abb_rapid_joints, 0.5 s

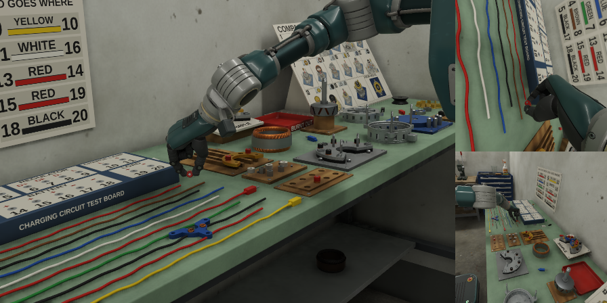R joints 89 11 -110 88 43 -59 49, 605 89 37, 26 -32 -91, 75 66 -2, 1, tips 15 36 124, 16 60 125, 7 45 64, -10 41 57, -21 40 52. Torso joints 709. Base. Camera -178 815 368, 66 -71 -27, -74 -67 -4
MoveAbsJ [88.9,11.4,-110.4,88.5,43.2,-58.6,49.2], vmax, fine, tool0;
g_MoveTo 0.7;
Set_thumb [15.0,36.5,124.3];
Set_index [15.6,59.6,125.2];
Set_middle [6.5,44.7,63.6];
Set_ring [-9.7,40.7,56.9];
Set_little [-21.4,40.5,51.7];
Set_torso [708.8];
Set_base [0.0,0.0,0.0];

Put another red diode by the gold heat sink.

MoveAbsJ [84.5,24.8,-101.7,85.1,75.8,-40.5,27.0], vmax, fine, tool0;
g_MoveTo 0.4;
Set_thumb [16.0,44.3,122.3];
Set_index [16.6,50.8,122.3];
Set_middle [6.5,45.4,62.9];
Set_ring [-10.1,43.1,55.5];
Set_little [-21.3,41.2,51.0];
